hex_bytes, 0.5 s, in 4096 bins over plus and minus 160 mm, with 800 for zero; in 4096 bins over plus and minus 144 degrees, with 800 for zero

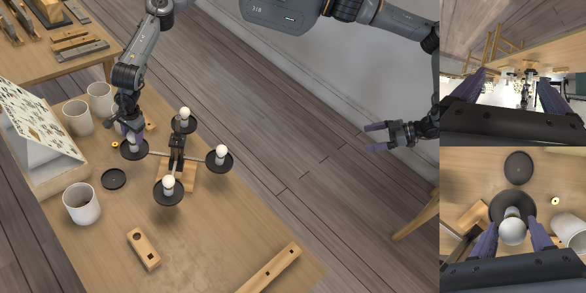R -215 925 763, -1 100 0, -83 -1 56, 55. L 680 835 776, -76 62 20, -26 0 -97, 94. Base. Camera 1145, 10 77 63, 99 -12 0

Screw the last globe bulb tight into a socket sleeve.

8048018017FB7FB4756AB800800800800800800000800800800
